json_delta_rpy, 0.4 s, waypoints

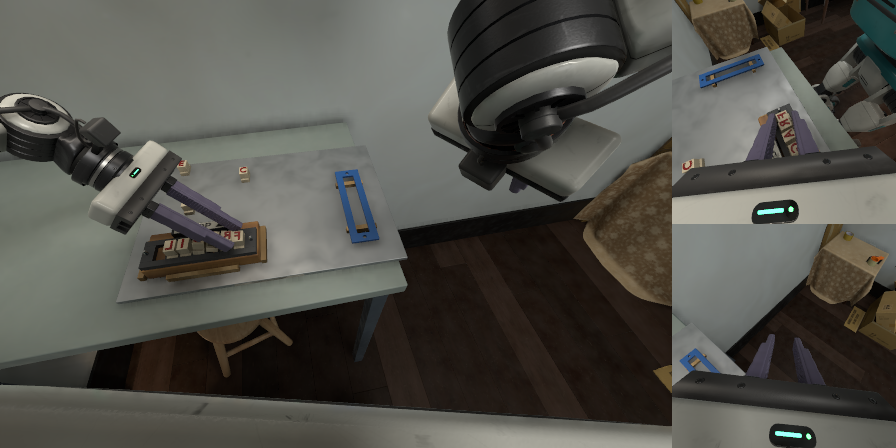R 419 -200 196, 48 -47 -74, -69 -72 0, 35. L 389 197 67, -8 -71 -70, -100 9 2, 29. Base. Camera 142 4 443, 59 3 -80, 5 -100 0

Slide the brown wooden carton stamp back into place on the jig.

{"right": {"position": {"x": 1.1, "y": -0.3, "z": -0.7}, "rotation": {"roll": 0.0, "pitch": 0.1, "yaw": 0.0}}, "left": {"position": {"x": 7.3, "y": -2.3, "z": -1.9}, "rotation": {"roll": -0.2, "pitch": -1.3, "yaw": 0.8}, "grip": 0.22}, "base": {"forward": -0.8, "left": 0.0, "turn_left": -2.4}}
